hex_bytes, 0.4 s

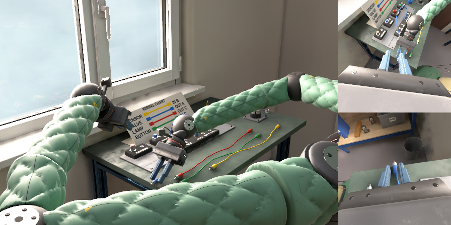R -52 649 1086, -48 64 -60, -78 0 63, 24. L -143 432 1035, 33 64 69, 90 0 -44, 24. Camera 666, -1 35 94, 100 2 0

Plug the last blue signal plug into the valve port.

7EE803805800800800FFD800800800800800800C8F
